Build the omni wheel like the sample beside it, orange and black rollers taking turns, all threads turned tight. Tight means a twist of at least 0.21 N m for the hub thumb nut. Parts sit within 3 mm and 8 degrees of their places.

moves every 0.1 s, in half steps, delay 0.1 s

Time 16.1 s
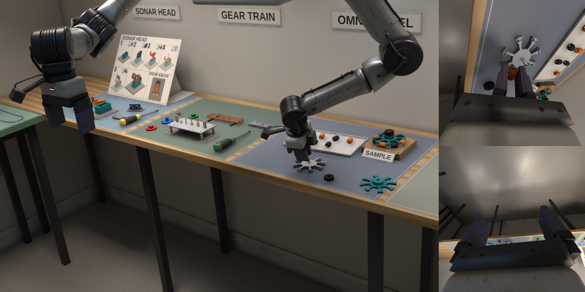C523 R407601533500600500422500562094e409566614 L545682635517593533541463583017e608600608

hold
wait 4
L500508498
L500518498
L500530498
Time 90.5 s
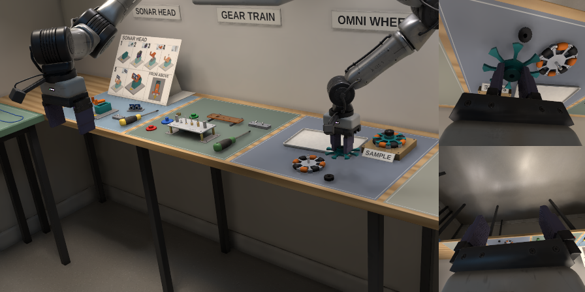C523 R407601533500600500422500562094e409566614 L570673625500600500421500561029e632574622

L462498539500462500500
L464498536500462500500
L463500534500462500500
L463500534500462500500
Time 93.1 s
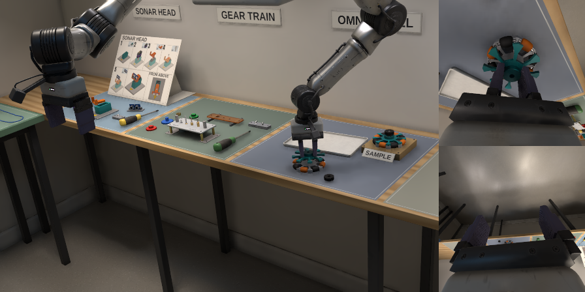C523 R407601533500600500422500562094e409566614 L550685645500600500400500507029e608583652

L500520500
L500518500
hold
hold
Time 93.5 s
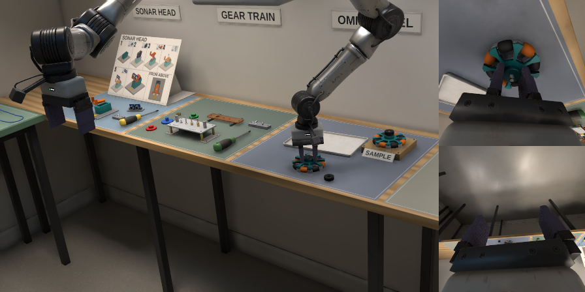C523 R407601533500600500422500562094e409566614 L550689645500600501400500507029e607585651

hold
hold
hold
L500502500500500502512
hold
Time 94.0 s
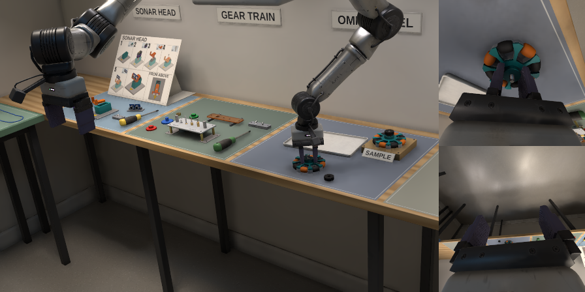C523 R407601533500600500422500562094e409566614 L550689645500600500400500507029e607585651

hold
hold
hold
hold
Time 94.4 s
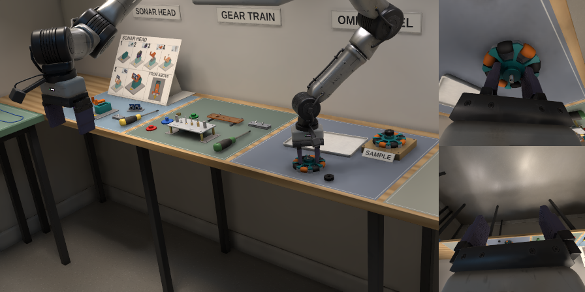C523 R407601533500600500422500562094e409566614 L550690645500600500400500507041e607585651

L498498500
L498490500
L500480500500500500503
L506466490500498500500e520484497
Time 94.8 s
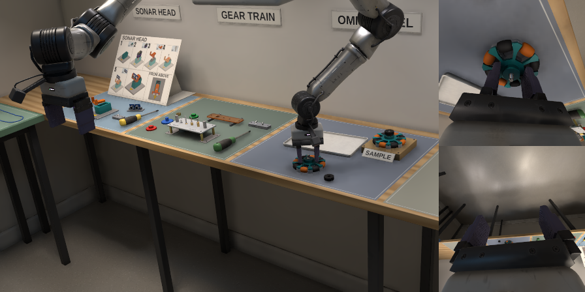C523 R407601533500600500422500562094e409566614 L550687645500600500400500507041e608584652

L510458477500492500500e527480493
L520462451500482500500e530482488
L526474433500474500500e528486482
L531486422500470500500e525494477
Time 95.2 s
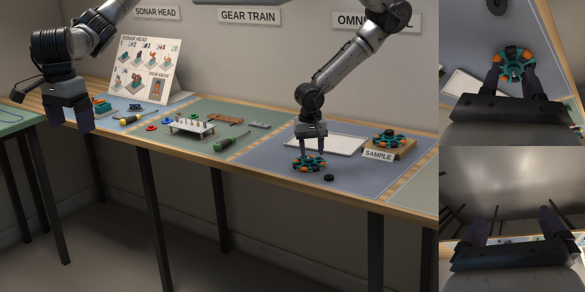C523 R407602533500600500422500562094e409566614 L553680638500600500400500498044e612581650

L529494422500468500500e519498477
L530500430500466498500e513502480
L524502440500468498500e507502486
L516506459500478500500
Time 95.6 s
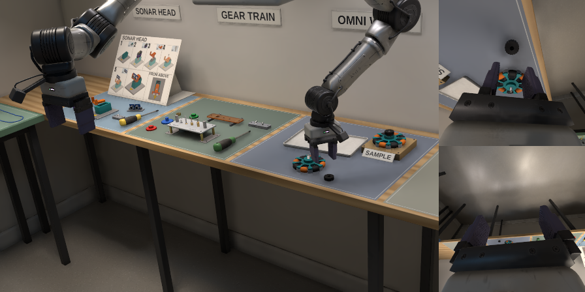C523 R407601533500600500422500562094e409566614 L559679621500600500404500472044e617580645

L509508477500486500500
L504508491
hold
hold
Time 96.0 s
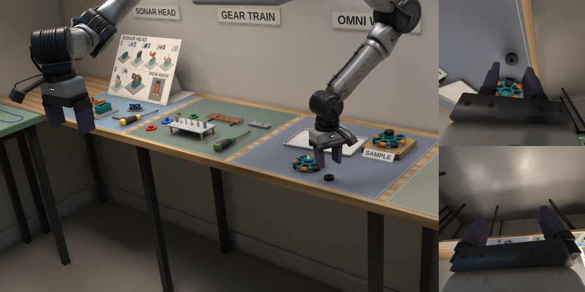C523 R407601533500600500422500562094e409566614 L561681618500600500406500466044e617581644

hold
hold
L500512500
L500526502
L499544502
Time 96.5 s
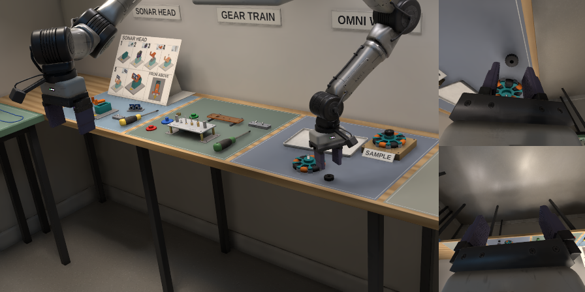C523 R407601533500600500422500562094e409566614 L561682618500600500406500466044e616582644

L499552502
L500546500
L500530500
hold
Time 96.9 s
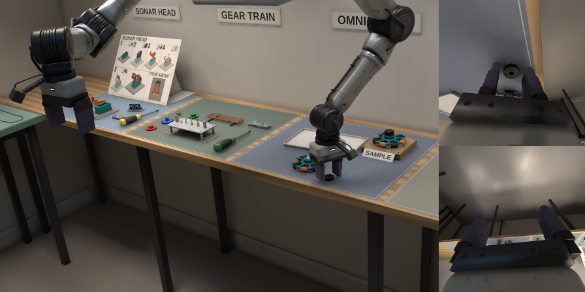C523 R407601533500600500422500562094e409566614 L561692618500600500406500466044e611587642

L500504500
hold
L500500500500500500474
hold
hold
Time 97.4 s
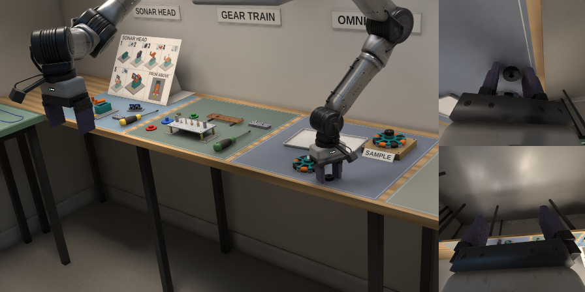C523 R407601533500600500422500562094e409566614 L561693618500600500406500466043e611587642

hold
hold
hold
hold
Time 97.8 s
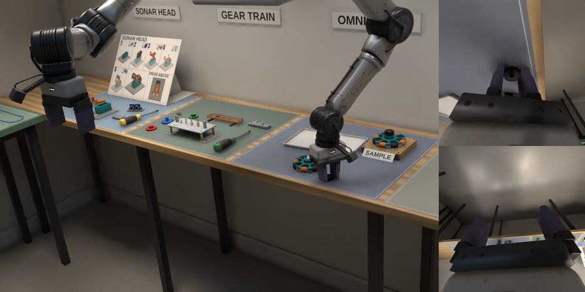C523 R407601533500600500422500562094e409566614 L561693618500600500406500466029e611587642

hold
R506506507500500498460 L500490500
R515512517500498498460 L500478500
R529524534501498496460 L500458506
R543534547500496494500 L494442518e520468522
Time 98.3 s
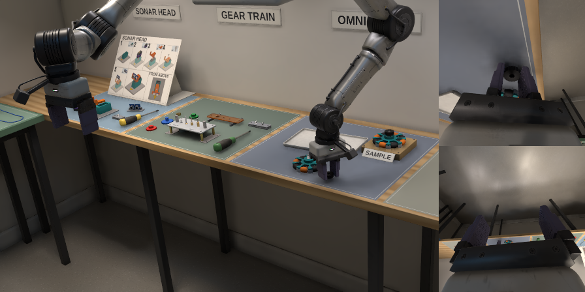C523 R410604537501600500421501561094e408570617 L560688618500600500406500466029e613585644

R555544560499494490500 L484438541e512462538
R561548569499494488500 L473442565e498462556
R564552572498494486500 L466458583e480464567
R566552572498492484460 L465474590e470470568
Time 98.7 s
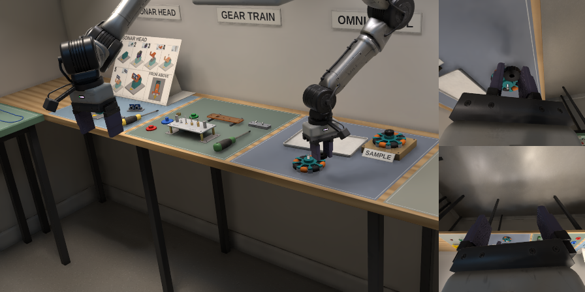C523 R421612549508600499419507559083e408579627 L556677628500600500406500466029e614579651

R566550572497490482460 L465490581e465478557
R567552574499490480460 L472502567e468486543
R566550572498488478460 L483512539e477498522
R568550571496486476460 L494518516e489506505
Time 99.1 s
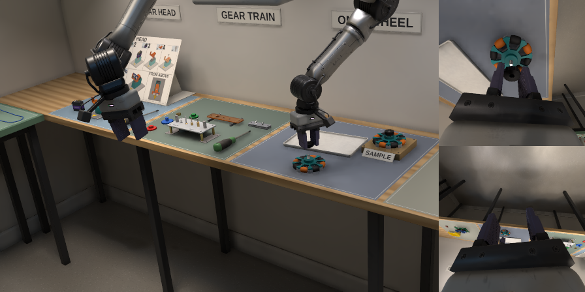C523 R437625566524597499417521551042e411594646 L550676645500600500406501466029e606574664

R567550569494486475460 L499512502
R568550571493486471467
R568548573493486471500
R568546571493486471500
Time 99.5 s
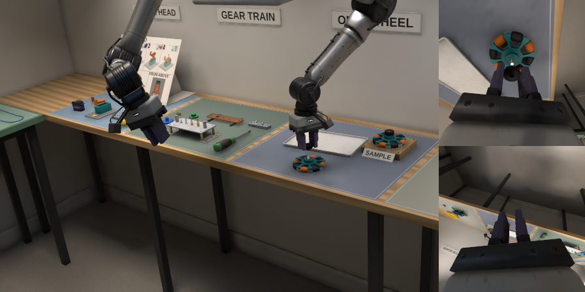C523 R452635581543590497418540541006e416602662 L550678645500600500406500466029e606575663

R568548571491486471500
R568548571491486471500
R568548573489488472500
R568546571489488472500
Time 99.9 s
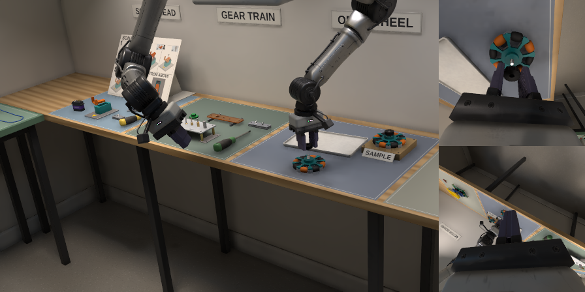C523 R466645597561579496425559529000e422606679 L550678645500600500406500466029e606575663

R568546571489488472500
R568544571489490472500
R568544571487490474500
R568546571488492476500
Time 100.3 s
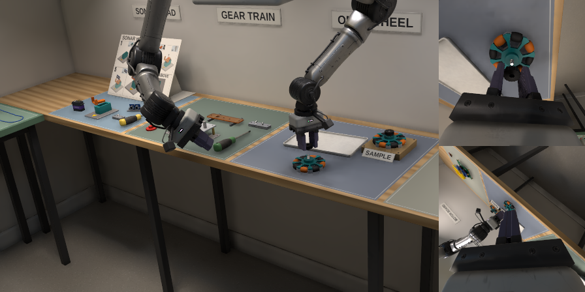C523 R481655612576565495437575518000e429608692 L550678645500600500406500466029e606575663

R567546569489494480500
R568544571491494482500
R568542571492494484500
R570544571492496486500
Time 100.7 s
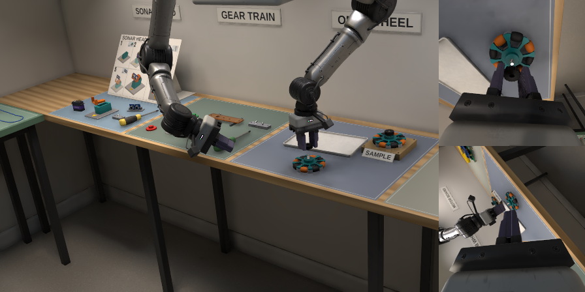C523 R494663626584554495446584510000e435608700 L550678645500600500406500466029e606575663

R569544569493496487500
R571542568495496489500
R565536560496498493500
R554530550497498495500
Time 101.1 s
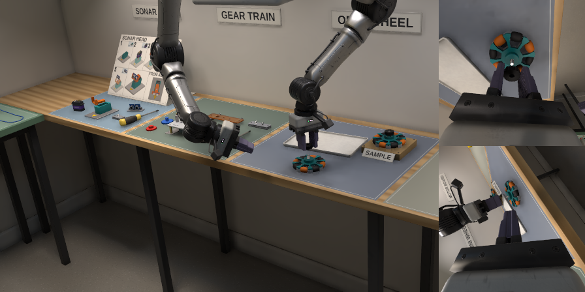C523 R510673642589546494454589504000e446608709 L550678645500600500406500466029e606575663

R538522534
R524512521500500498500
R511506510
hold
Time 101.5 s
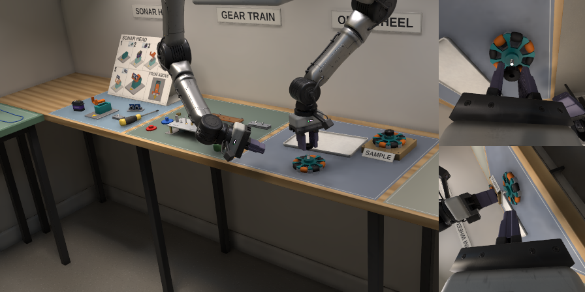C523 R516676647590544494456590503000e449608711 L550678645500600500406500466029e606575663

hold
hold
R510502499 L500510500
R522504498 L500518500
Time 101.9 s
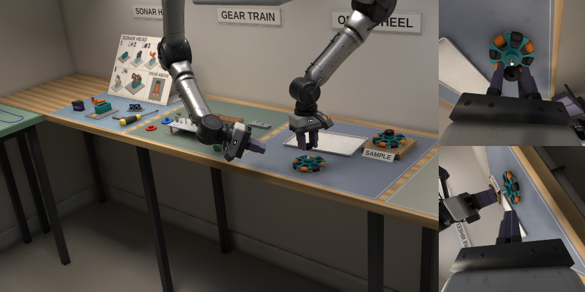C523 R516677647590544494456590503000e450608711 L550678645500600500406500466029e606575663

R543508497 L500522498
R561514497 L502520500
R578522497 L502516500
R581530494 L502514500
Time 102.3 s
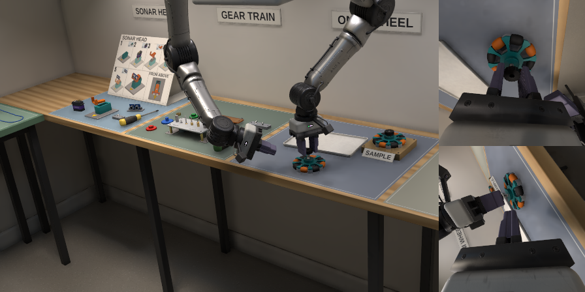C523 R527679646590544494456590503000e455610709 L550682645500600500406500466029e604577662

R563534496 L500512500
R539534498 L500510500
R516526500
R504518499
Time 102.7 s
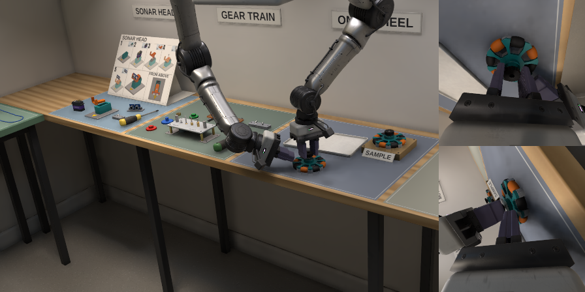C523 R538686646590544494456590503000e466612703 L550685645500600500406500466029e603579662

R500514500
R498512500
hold
hold
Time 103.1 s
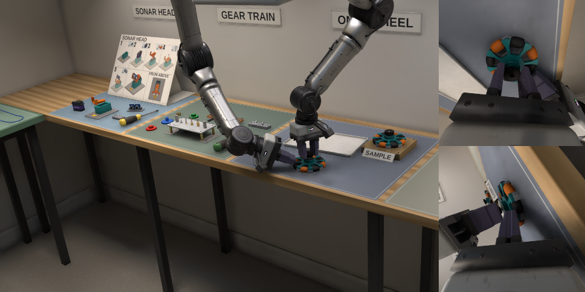C523 R539688645590543494457590503000e467613701 L550685645500600500406500466029e603579662

hold
hold
hold
L500500500500514502504
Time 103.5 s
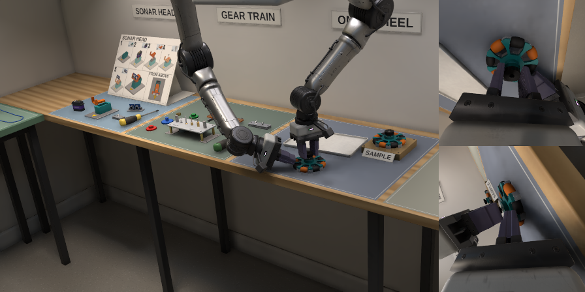C523 R539688645590543494457590503000e467613701 L550685645500600500406500466029e603579662

L500502500500534502500
L498502500500556500500
L498502500498574500500e535526435
L498502500500590502500
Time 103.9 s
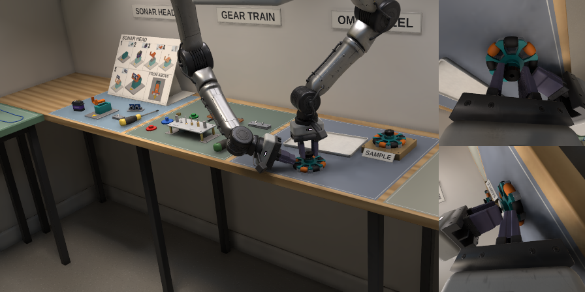C523 R539688645590543494457590503000e467613701 L550685645500600500400500495029e606581657

L498502500500600502500
L498502500500604500500
L498502500500606500500
L498502500500606502500
